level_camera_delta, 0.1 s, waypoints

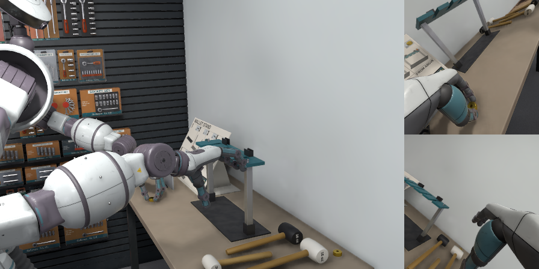R 40 392 1124, 46 82 34, 66 -57 49, 119, tips 21 -14 152, 30 130 154, 6 130 155. L -246 668 1780, 0 100 0, -99 0 15, 18, tips 21 -37 153, 30 -76 155, 6 -75 154. Base. Camera 693, -1 22 98, 100 4 0

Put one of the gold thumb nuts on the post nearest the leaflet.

R500499500t500500500i500500500m500500500 L501488500501499499485t503486496i500510496m500504498 B500500500
